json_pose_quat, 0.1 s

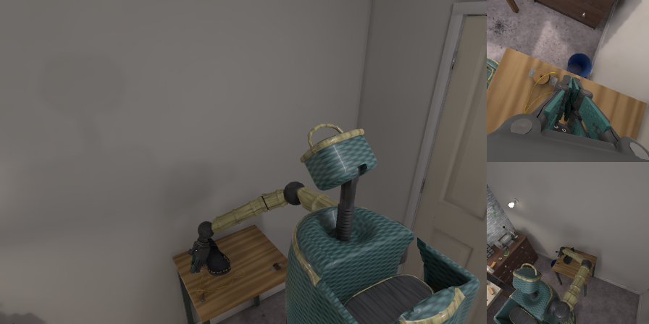R 716 321 121, -6 39 -92, 99 16 0, 1. Camera -470 522 1313, 82 -35 -45, -42 -91 -5
{"arm": {"position": [0.716, 0.321, 0.121], "rotation": [0.153, -0.634, -0.747, -0.130], "gripper": 0.001}}

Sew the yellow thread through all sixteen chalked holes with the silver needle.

{"arm": {"position": [0.717, 0.319, 0.115], "rotation": [0.126, -0.638, -0.752, -0.108], "gripper": 0.000}}
